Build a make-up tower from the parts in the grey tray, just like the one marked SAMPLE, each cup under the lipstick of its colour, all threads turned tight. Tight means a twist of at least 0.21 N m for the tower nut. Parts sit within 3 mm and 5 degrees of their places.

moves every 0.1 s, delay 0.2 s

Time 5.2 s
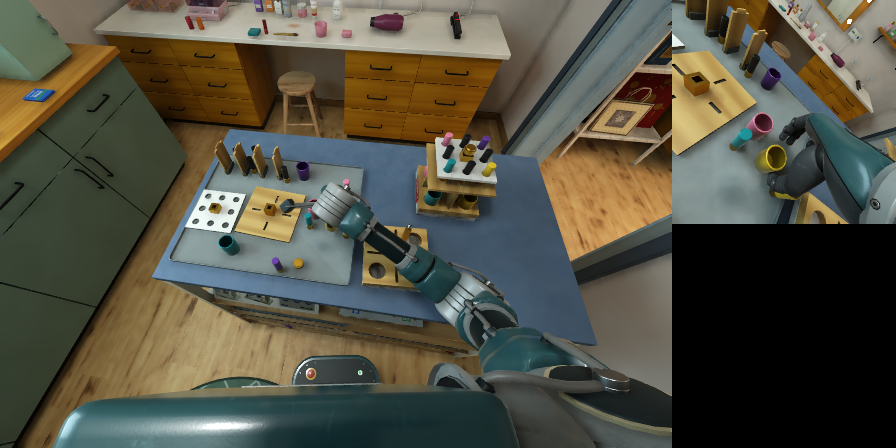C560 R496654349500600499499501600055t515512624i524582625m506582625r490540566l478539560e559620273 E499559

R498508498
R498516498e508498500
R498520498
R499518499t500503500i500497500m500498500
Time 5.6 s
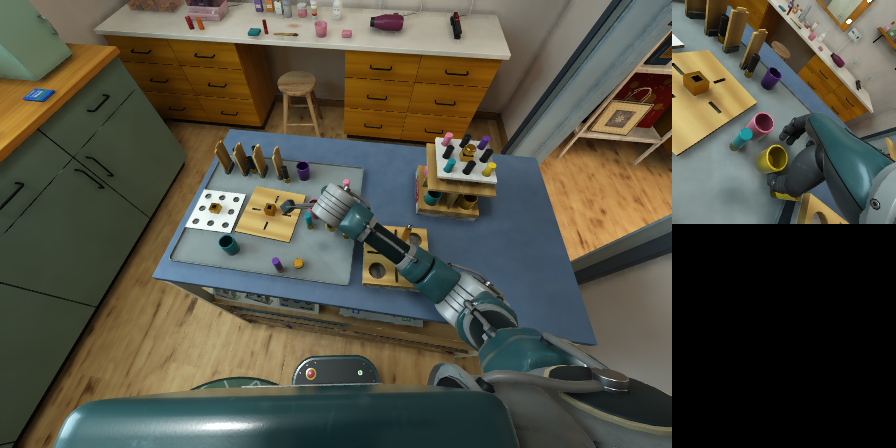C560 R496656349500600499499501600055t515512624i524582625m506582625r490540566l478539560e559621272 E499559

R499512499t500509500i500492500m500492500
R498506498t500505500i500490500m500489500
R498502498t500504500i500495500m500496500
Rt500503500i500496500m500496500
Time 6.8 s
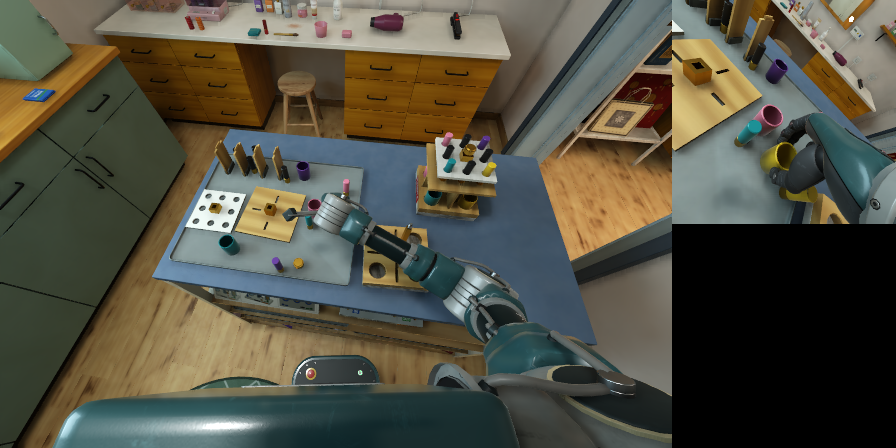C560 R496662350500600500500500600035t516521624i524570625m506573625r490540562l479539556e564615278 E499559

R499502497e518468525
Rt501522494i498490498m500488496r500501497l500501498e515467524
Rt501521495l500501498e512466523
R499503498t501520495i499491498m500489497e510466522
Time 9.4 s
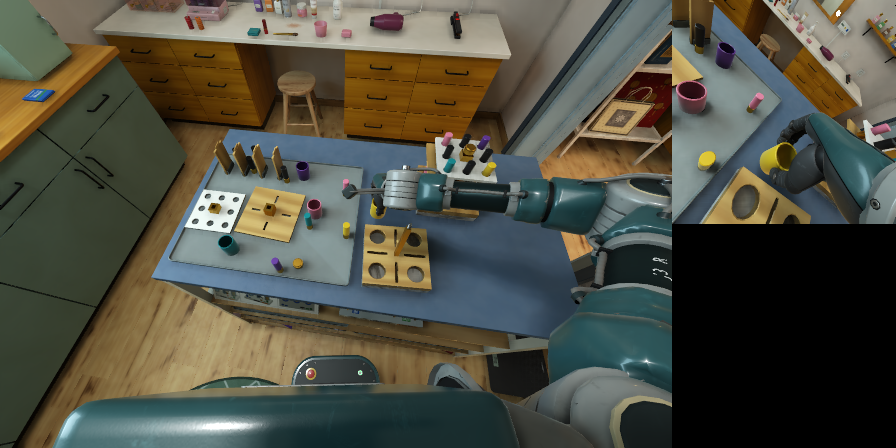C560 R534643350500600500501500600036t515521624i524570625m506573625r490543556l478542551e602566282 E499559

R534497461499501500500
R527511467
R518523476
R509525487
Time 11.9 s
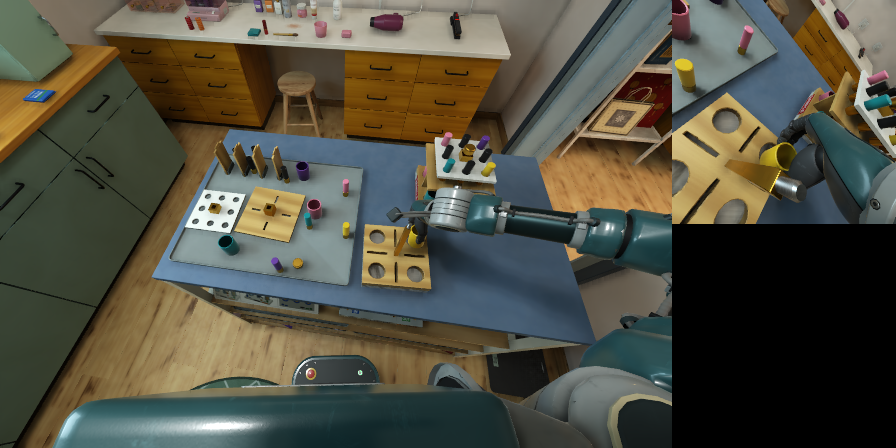C560 R555650333506599484503515599036t515521624i524570625m506573625r490543556l478542551e610564269 E499559

R497501499510500503500
R497501499508500502500
R498502498504500501500
R498502498502500500500
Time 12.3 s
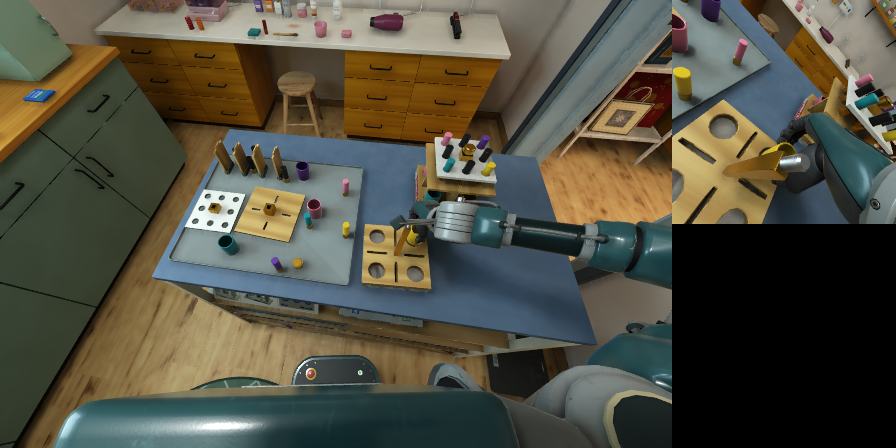C560 R554650334502600498503502600036t515521624i524570625m506573625r490543556l478542551e612565265 E499559

hold
hold
hold
hold
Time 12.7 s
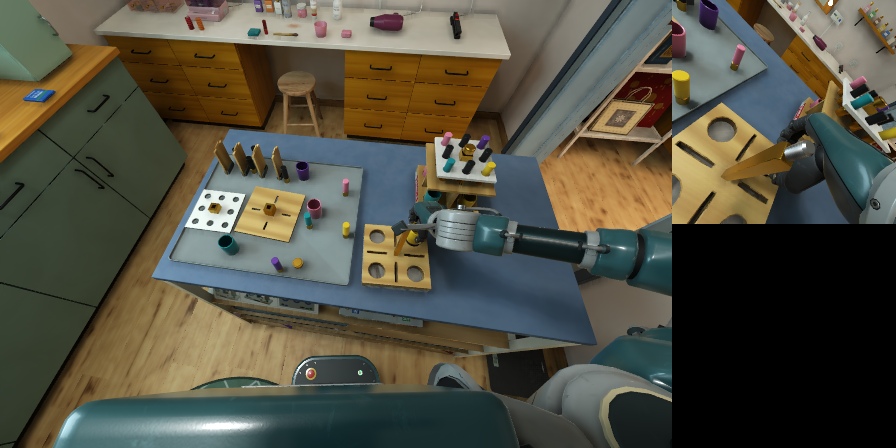C560 R554650334502600501503499600036t515521624i524570625m506573625r490543556l478542551e612565264 E499559

R498502498
R498504498
R498506498
R498507498
R498507498
R497507497
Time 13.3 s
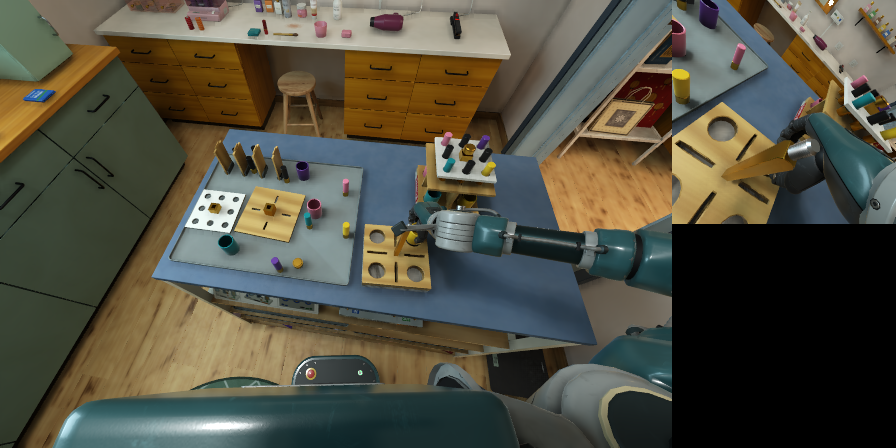C560 R554652334502600501503499600036t515521624i524570625m506573625r490543556l478542551e612566265 E499559

R497507497
R498507498
R498507498
R498507498501500499500
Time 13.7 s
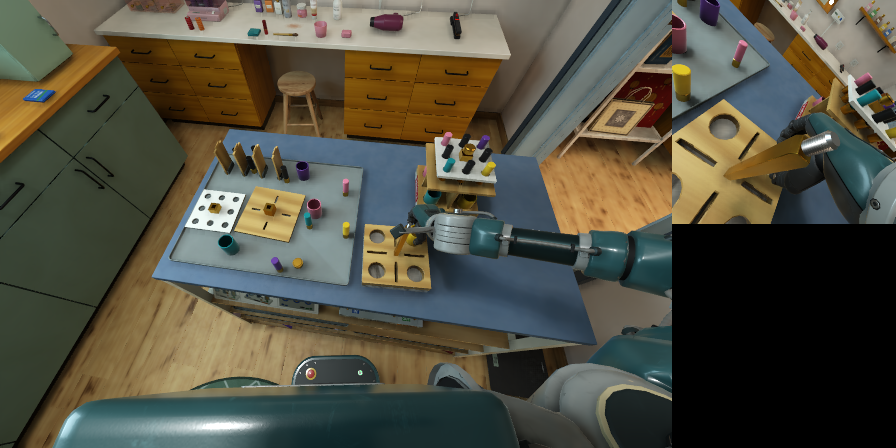C560 R554654334502600501503499600036t515521624i524570625m506573625r490543556l478542551e611567265 E499559

R498507498
R498506498
hold
hold
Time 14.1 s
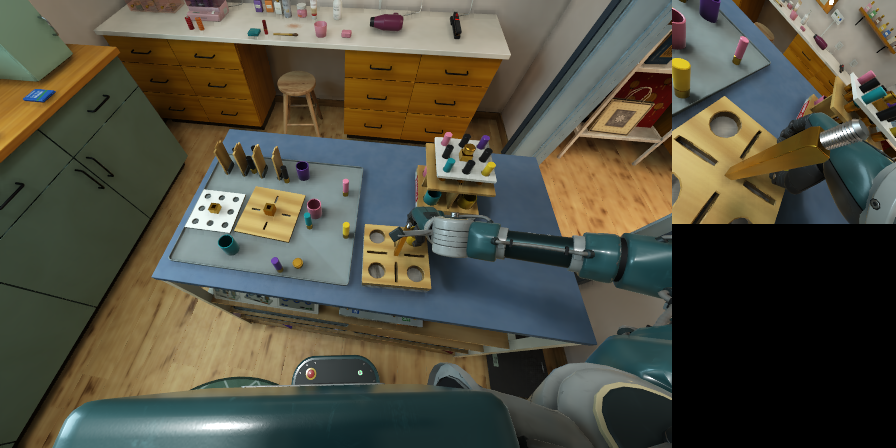C560 R555657334503600502503498600036t515521624i524570625m506573625r490543556l478542551e611568266 E499559

R497502498t501512498i499495499m500494498
R497501498t500502500i500499500m500499500
Rt500499500i500501500m500501500
Rt500499500i500502500m500502500
Rt500499500i500502500m500502500
Rt500498500i500503500m500503500
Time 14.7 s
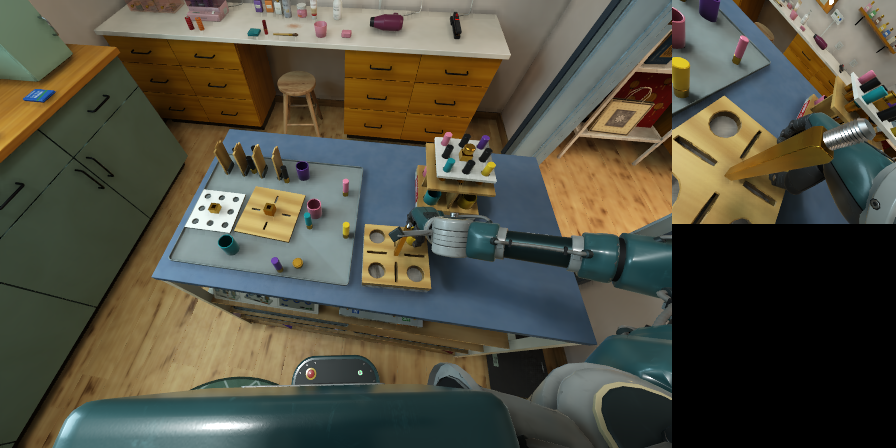C560 R554657334503600502503498600040t515518624i524572625m506575625r490543556l478542551e611568266 E499559

Rt500493500i500508500m500507500r500499502l500499501
Ri500508500r500499504l500499503
Rr500497505l501497504
Ri500503500r500499506l501499505
R499500498
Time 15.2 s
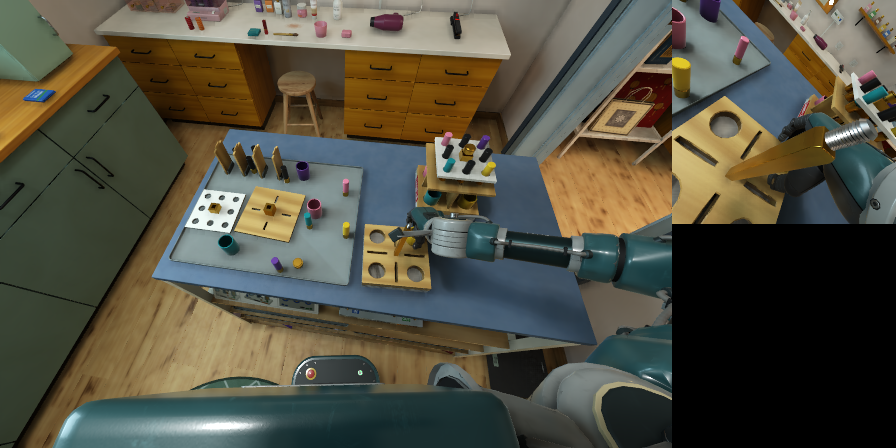C560 R554657334503600502503498600055t515512624i524581625m506582625r490540560l479539554e611568266 E499559

R498494498r500500504l500500503
R498485499
R500473500499502500500r500500502l500500502
R502465501499505500500
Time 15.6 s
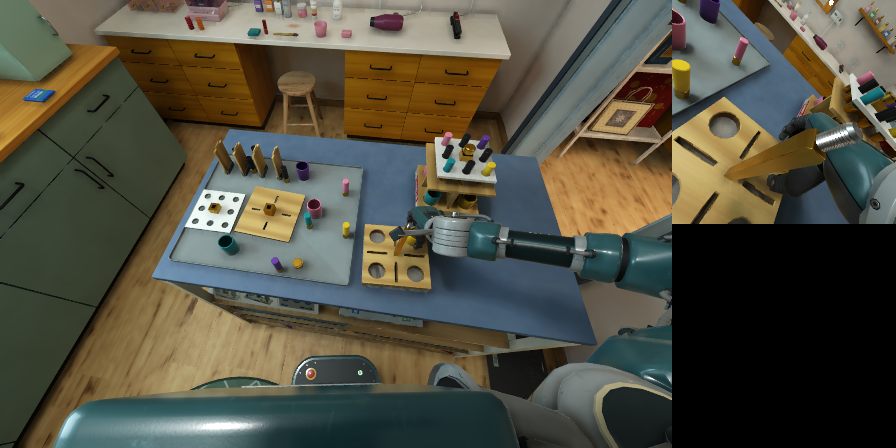C560 R554654334503600502503498600056t515511624i524581625m506582625r490540565l479539558e612567265 E499559

R506465503500510500500t500501500
R510471506500514500500
R512478507499517500500
R512483508499518500500e499493505
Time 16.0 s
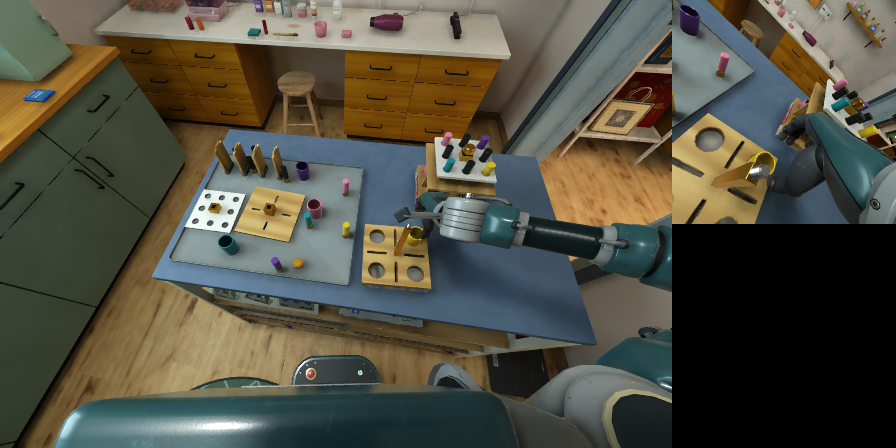C560 R558639337502600502516498599055t515512624i524581625m506582625r490541566l479539559e614562263 E499559

R511487507500516499500
R509490506500513499500
R506493504499510499500
R503496502499507500500
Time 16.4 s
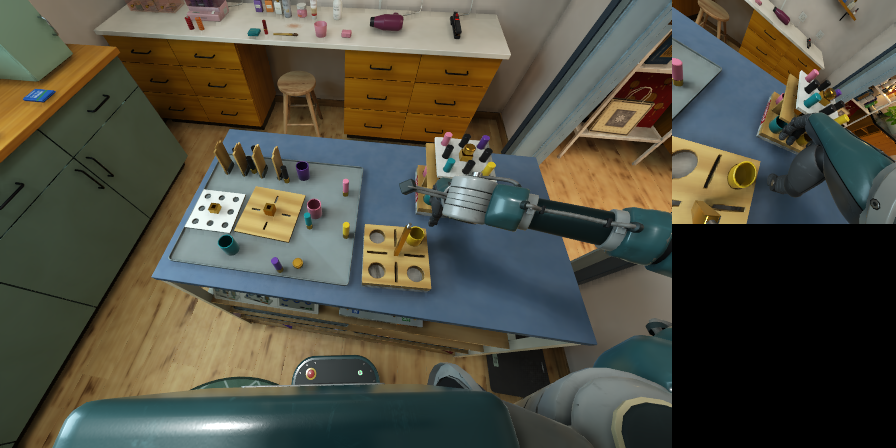C560 R564633340502600501540499592055t515512624i524581625m506582625r490541566l479539559e613560264 E499559

R500499500
R499500499500501499500
hold
hold
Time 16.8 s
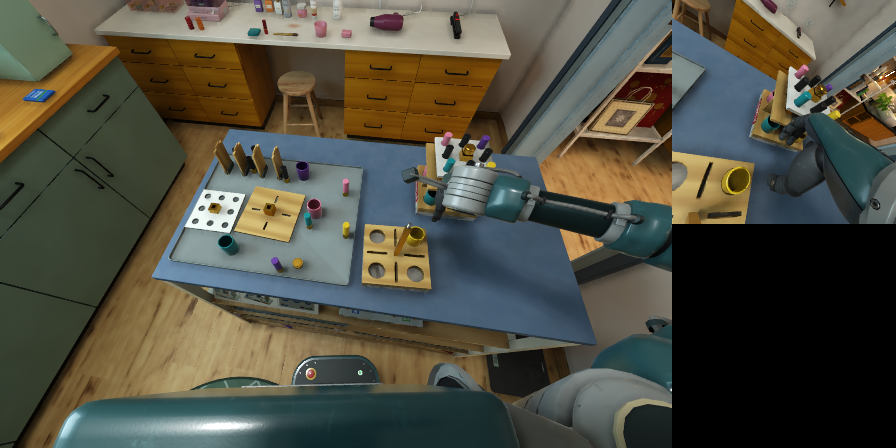C560 R565632341502600500544499590055t515512624i524581625m506582625r490541566l479539559e613560265 E499559

R497501498500500500500
B501504499
B502511498
B504521496
B505530494
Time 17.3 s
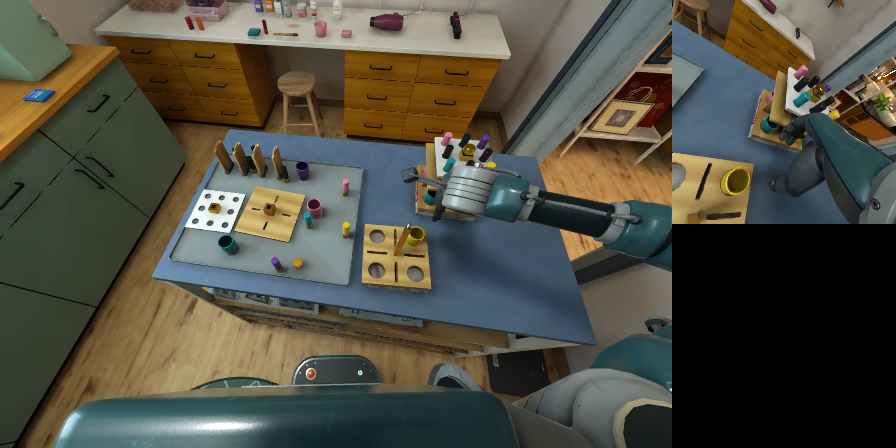C560 R564632341502600500544499590055t515512624i524581625m506582625r490541566l479539559e612560266 E499559

B506540494
B507548493
B509555492
B511560489
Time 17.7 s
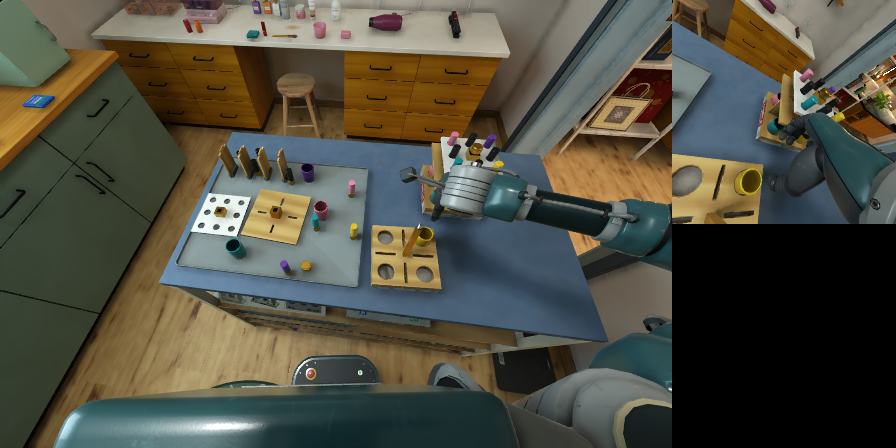C560 R564632341502600500544499590055t515512624i524581625m506582625r490541566l479539559e608560266 E499559

B513563486
B514566484
B515569482
B515573481
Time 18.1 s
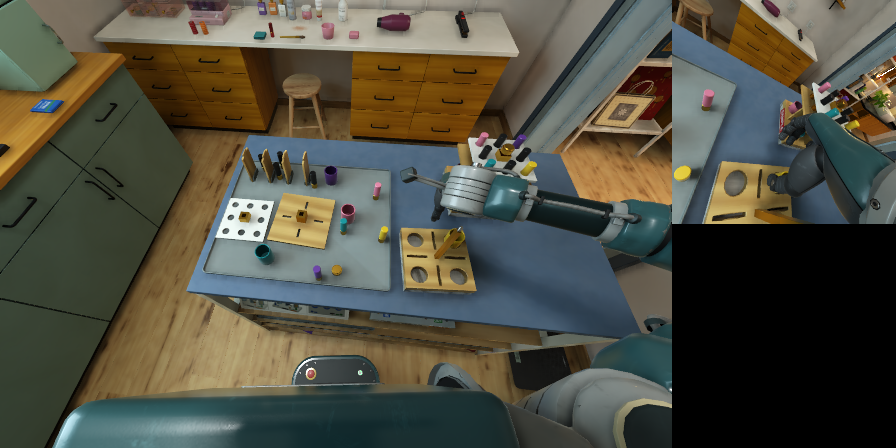C560 R566632340503600500544499590055t515512624i524581625m506582625r490541566l479539559e617560261 E499559

B514571483
B514569485
B514567486
B514564488
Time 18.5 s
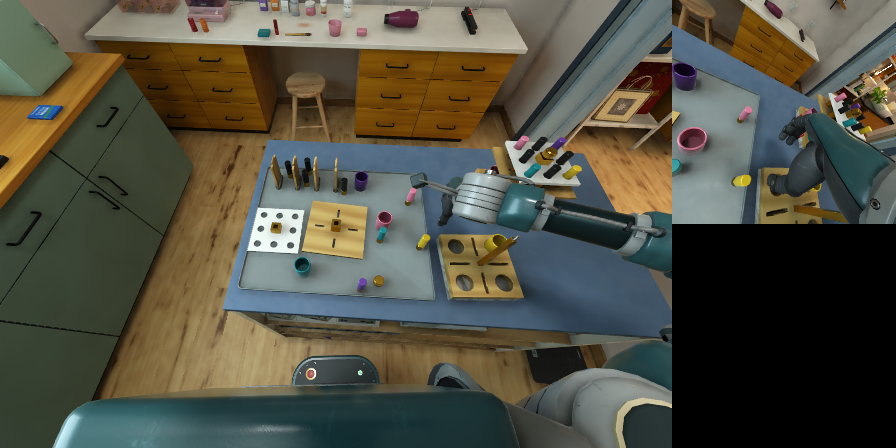C560 R570631336502600500544499590055t515512624i524581625m506582625r490541566l479539559e618558254 E499559

B513560488
B512555489
B510550489
B508543491
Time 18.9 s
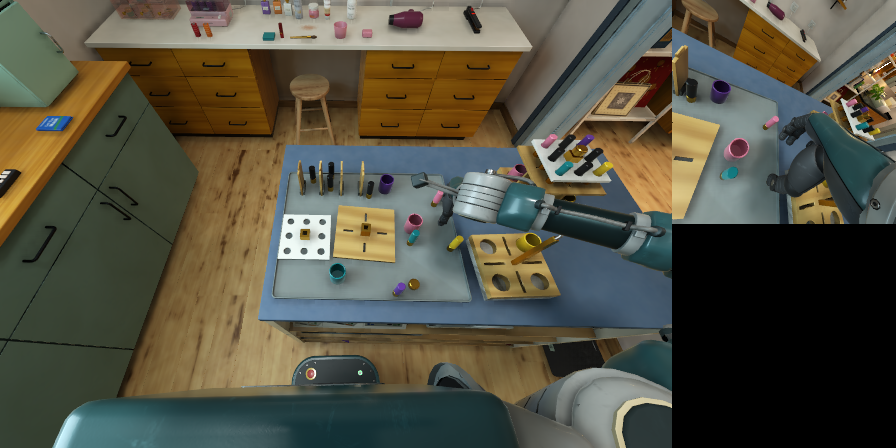C561 R570631336502600500544499590055t515512624i524581625m506582625r490541566l479539559e621558254 E499559

B506534493
B505525495
B503517497
R501502497
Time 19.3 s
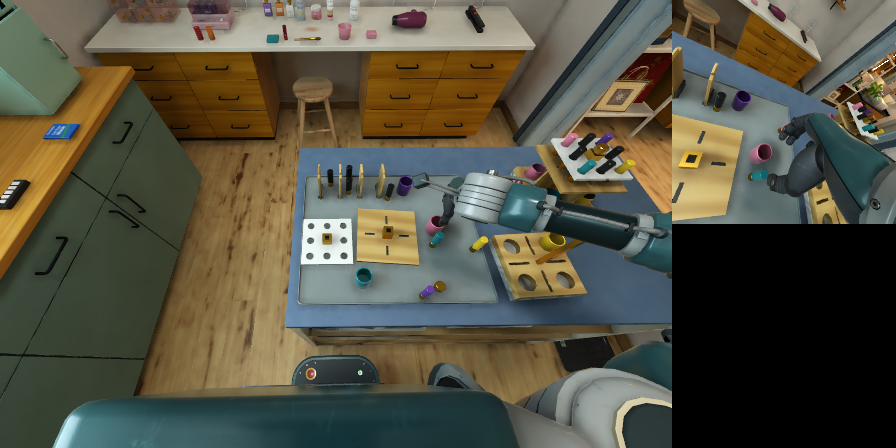C561 R571631336502600500544499590055t515512624i524581625m506582625r490541566l479539559e622558254 E499559

hold
hold
hold
hold
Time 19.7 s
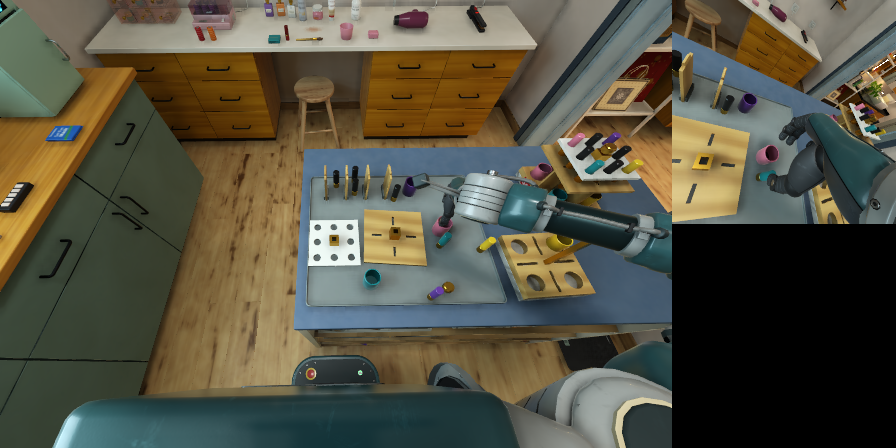C561 R570632336502600500544499590055t515512624i524581625m506582625r490541566l479539559e621558254 E499559

hold
hold
hold
hold
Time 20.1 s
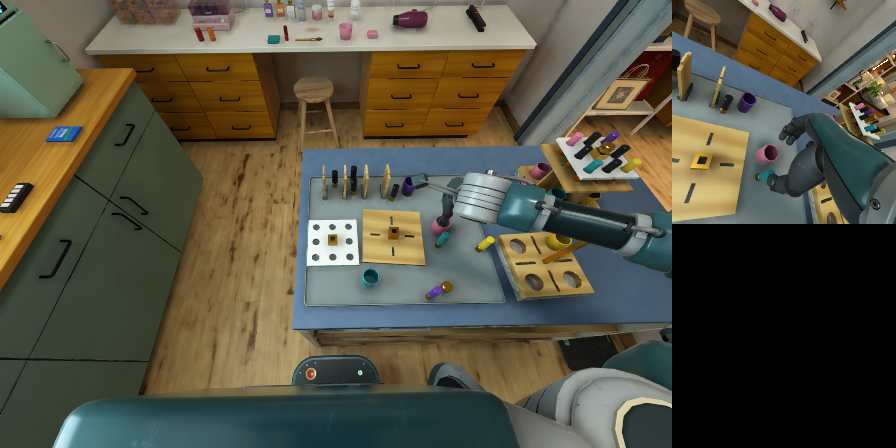C561 R570631336502600500544499590055t515512624i524581625m506582625r490541566l479539559e621558255 E499559

R498499498 E495498
R498499498500500500500 E474492
E441483
E408473
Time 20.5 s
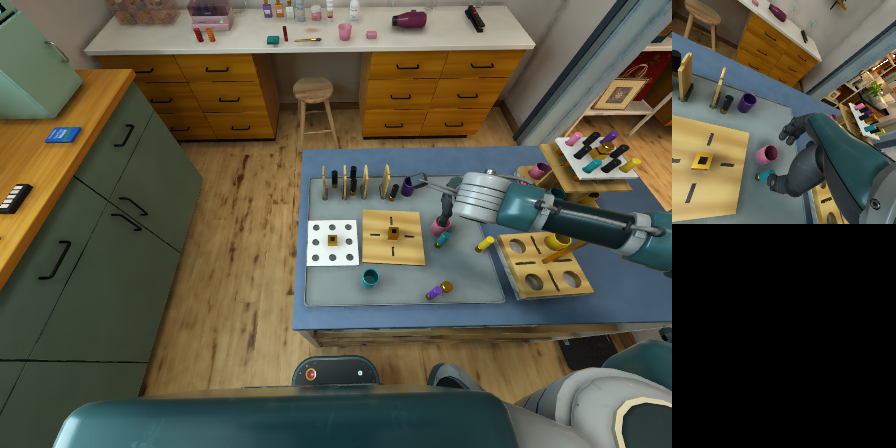C560 R564631339502600500539499592055t515512624i524581625m506582625r490541566l479539559e619559260 E496558

R500502497 E387467
E384466
E402472
E435481
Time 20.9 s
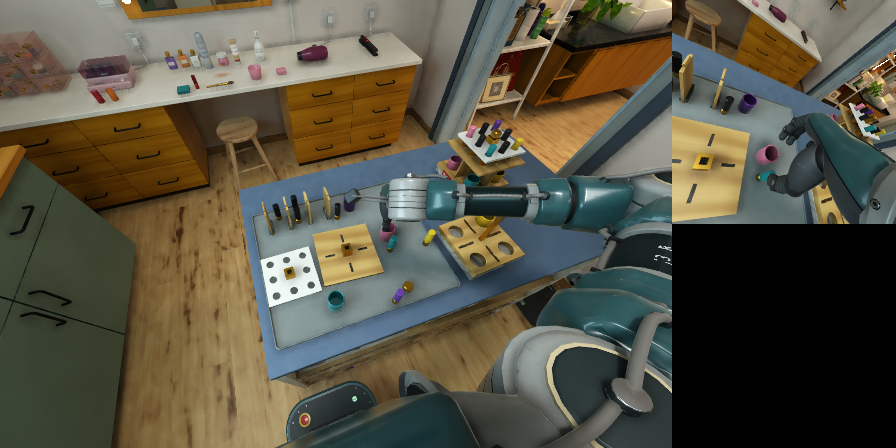C553 R520633353501600501502499600055t515512624i524581625m506582625r490541566l479539559e601561301 E474552

hold
hold
hold
hold
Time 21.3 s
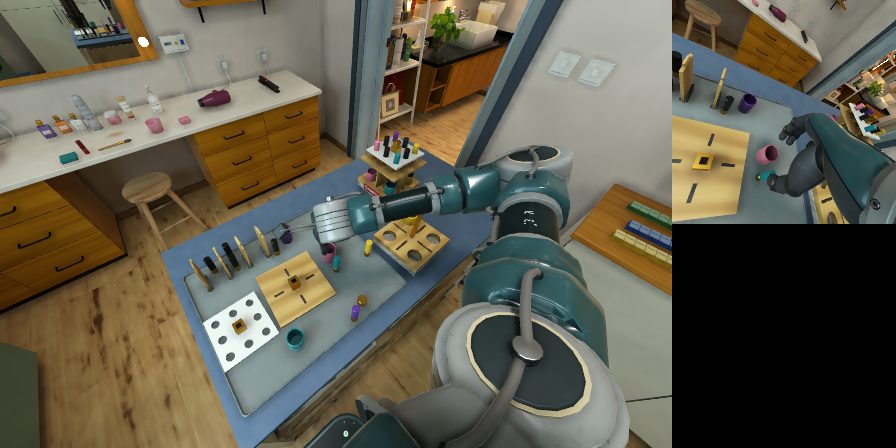C549 R493634353501600501480499598055t515512624i524581625m506582625r490541566l479539559e583562320 E461548

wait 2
R501497500501501499500
R501495502501503497500
R502499506501506494500
R503506511501509492500
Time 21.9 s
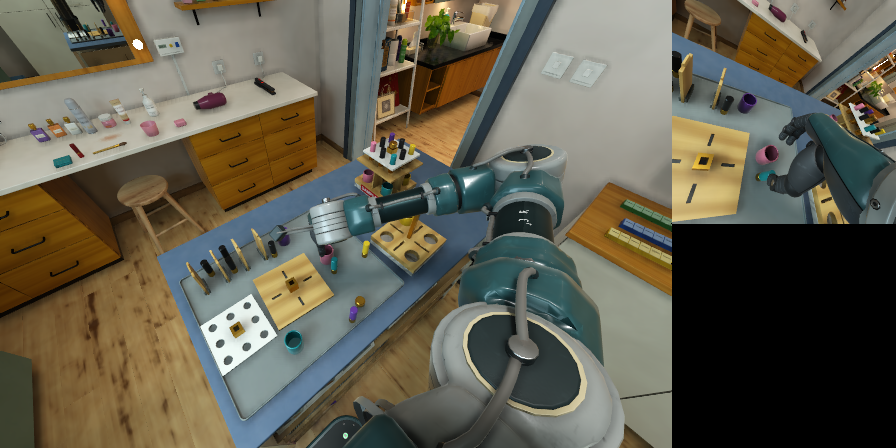C549 R492633354502600502480498598055t515512624i524581625m506582625r490541566l479539559e582562321 E461548

R503511515501510490500
R504516516501511488500
R504525515500511489500
R504534512500509491500
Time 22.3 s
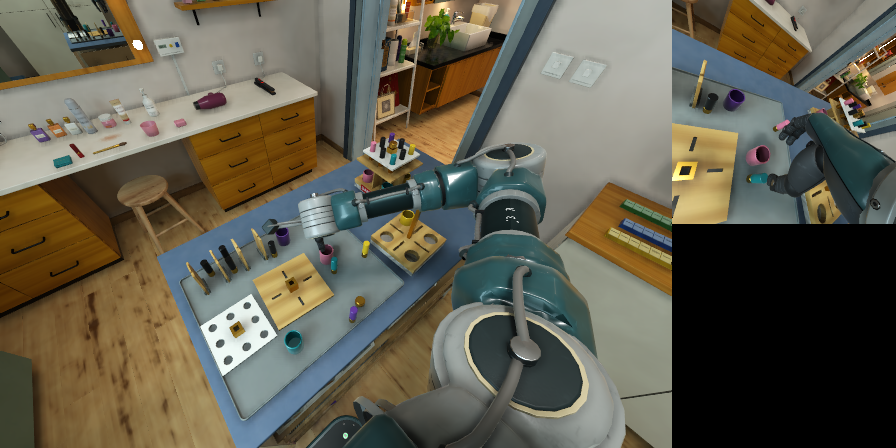C549 R494637360516599501495500600055t515512624i524581625m506582625r490541566l479539559e573564326 E461548

R503538506500505494500e457519511
R502536500
R501528498
R501519497
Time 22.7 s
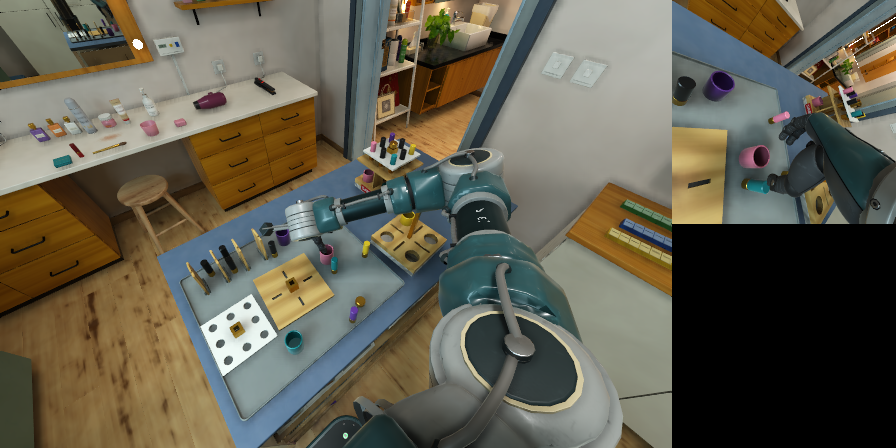C549 R495649364525597498504501600055t515512624i524581625m506582625r490541566l479539559e564569328 E461548

R501510498
hold
hold
hold
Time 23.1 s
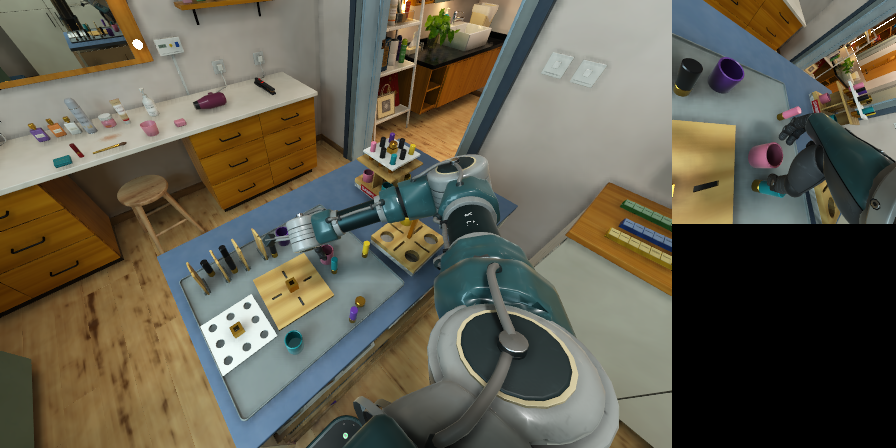C549 R495656364525597499503500600055t515512624i524581625m506582625r490541566l479539559e563572328 E461548

hold
hold
R502500498
R503500499
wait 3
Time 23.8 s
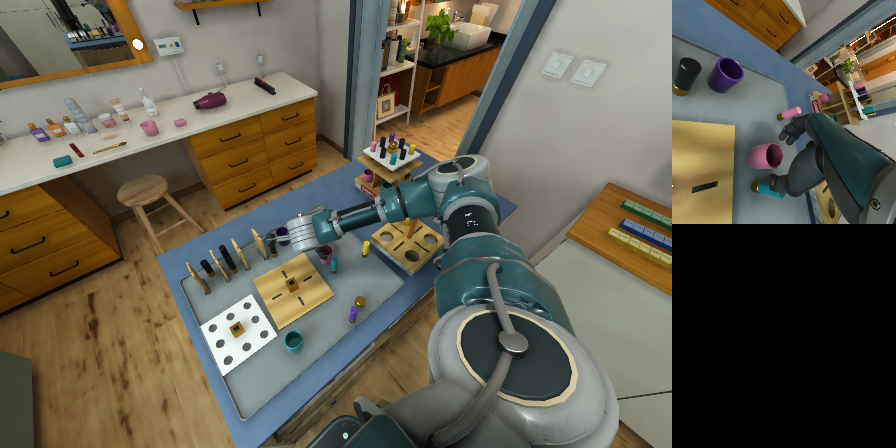C549 R496656364525597499503500600055t515512624i524581625m506582625r490541566l479539559e564571328 E461548

R500509497501500499500
R499517497
R500521497
R500518498t500503500i500497500m500497500
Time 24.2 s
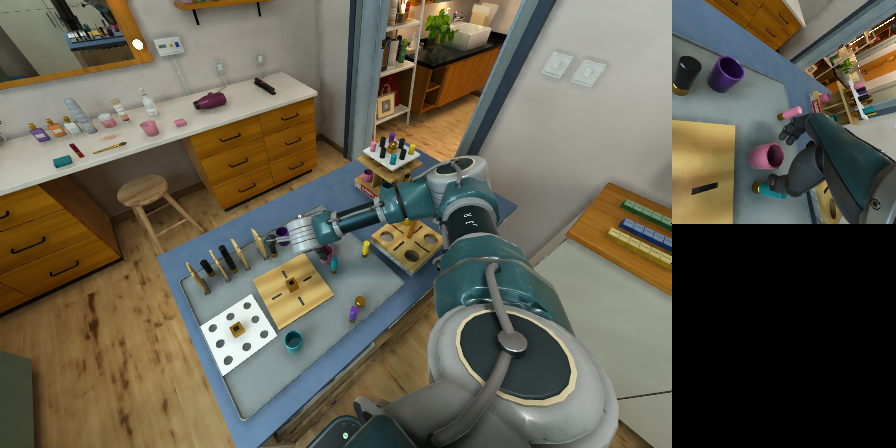C549 R495659364525597499504500600055t515512624i524581625m506582625r490541566l479539559e562573328 E461548

R501512498t500508500i500491500m500491500
R501506497t500503500i499498500m500499500
Rt500510499i499495500m500496499r500500499l500500499
Rt500502500m500496500r500500501l500500501
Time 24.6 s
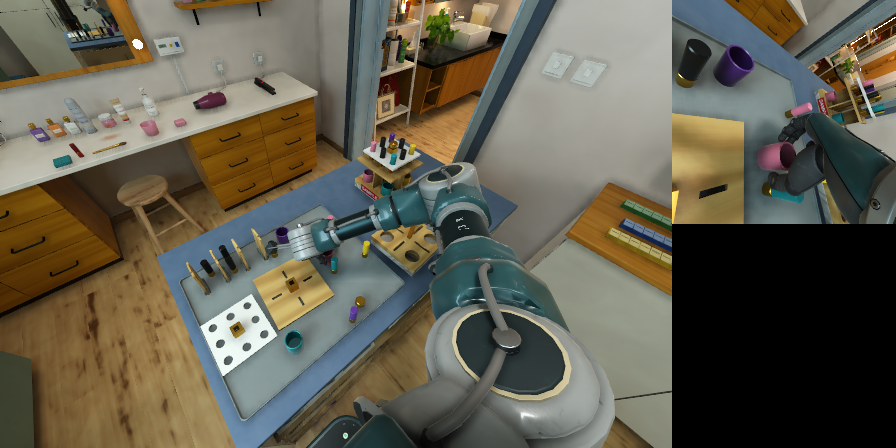C549 R495664364525597500504500600044t515517624i524576625m506576625r490541566l479539559e561576328 E461548

R501501498t500503500i500496500m500495500
Rt500498500i500496500m500501500
R501499498t501509499m500498499r500500499l501500499
R501492498t501519496i499494499m500494498r500500497l501500497
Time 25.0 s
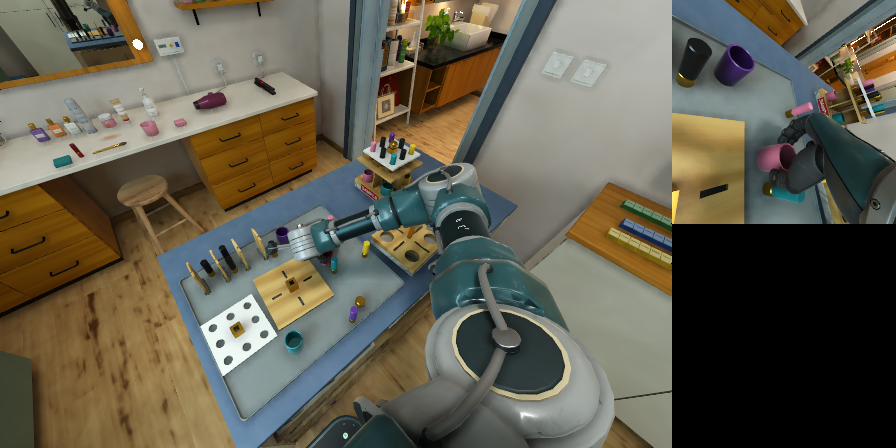C549 R495664364525597500503499600040t515519624i523573625m506575625r490541566l478539560e561576328 E461548

R502482498t502525494i499491498m499489497
R504469496500501500500t501518495i499492498m499490497r500500497l501500497e487490506
R507460494500503500500t501515497m500490498r500500497
R518457489500506499500t501516496i499491498l500500498
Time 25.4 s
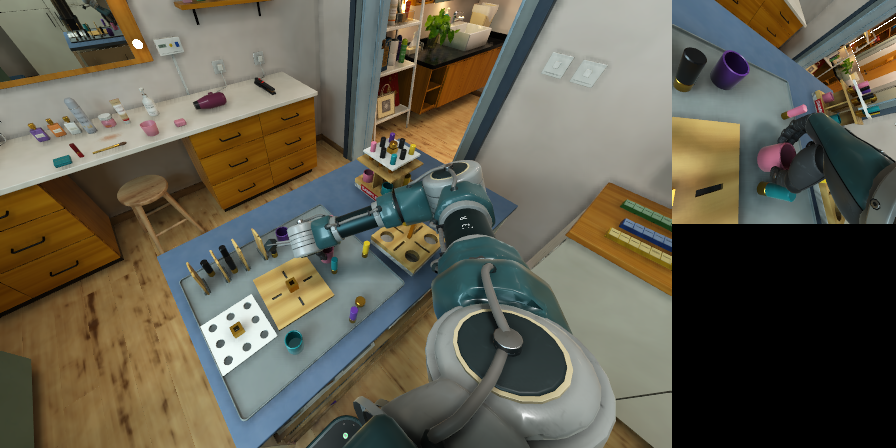C549 R496655364525597500504499600036t515523624i523573625m506575625r490540563l479539557e563572328 E461548

R530462483500510499500t501519495i499490498m500489497r500500497l500500498
R541474477500514499500t502522495i499489498m500488497l500500498
R548487474500517499500t502523494m500487496r500500497l500501498
R552497476500518499500i499489498l500501498
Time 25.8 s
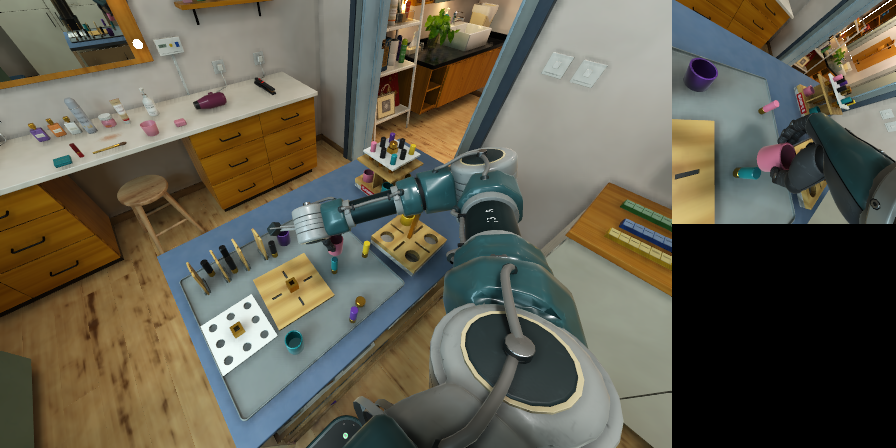C549 R506641358524597497517499599036t515523624i523572625m506574625r491540560l479539554e574565325 E461548

R555502480499519499500t502522494r499501498l500501498
R556503488499519500500t502521495i499490498m499488497r499501498
R557503497500519500500t501514497i499494499m499492498l500501499
R556503507500519499500t501513497r500501499l500501499
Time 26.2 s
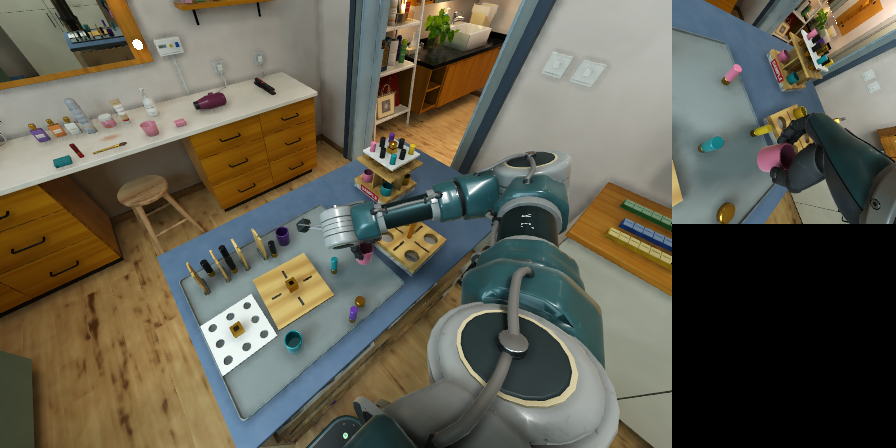C549 R528640351522597490542500591036t515522624i524572625m507574625r490541558l479541552e588562317 E461548

R555503515500519499500t501512497m500493498
R554503520500518499500i500494499r500501499
R551506521500517499500t501513497r500501499
R541517517500513500500t502517497i499493499m500491498
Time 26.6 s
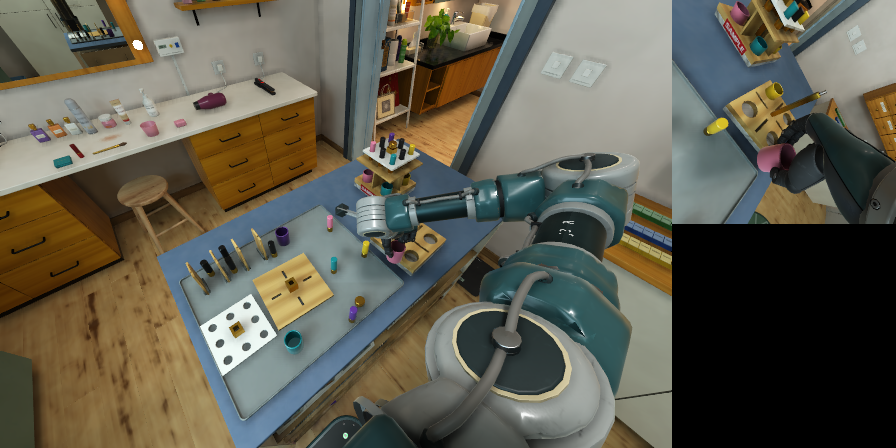C549 R553642357519597483567500574036t515522624i524572625m506574625r490542556l478542551e598557308 E461548

R529526512500509500500t502520495i499491498m500490497
R516526505t502522494i499490497m500489496r500501500
R506520501t502522494m500488496e474516524
R501511498501500499500i499490498
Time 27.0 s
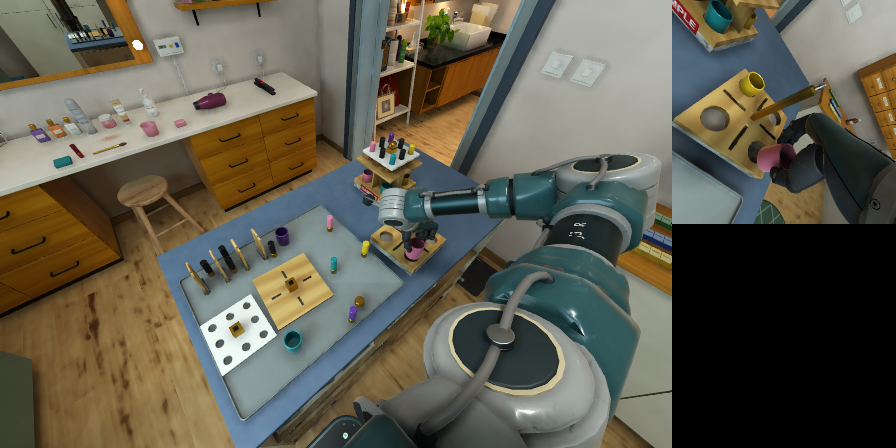C549 R563650362516597480575501566036t515522624i524572625m507574625r490542556l478542551e599557307 E461548

Rt501515497i499494499m499492498
Rt501516496
hold
Rt501515497
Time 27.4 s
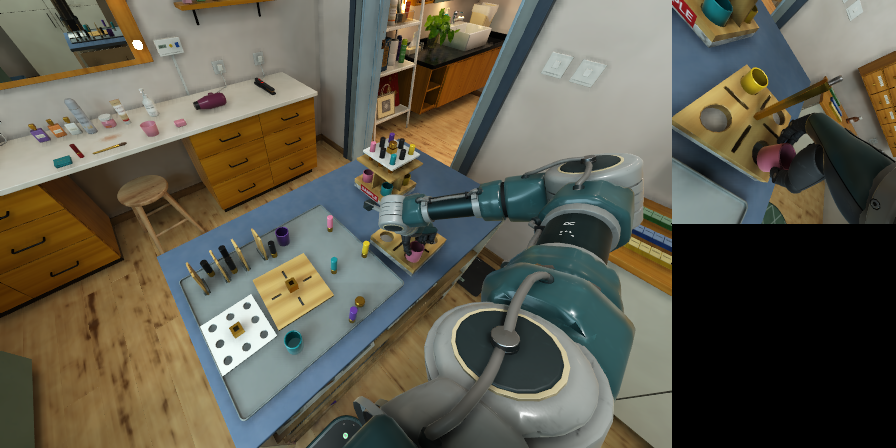C549 R563653362517597481576500566036t515522624i524572625m506574625r490543556l478542551e598558308 E461548

R502502500500500500500
R502503502
R502503504
R502502504
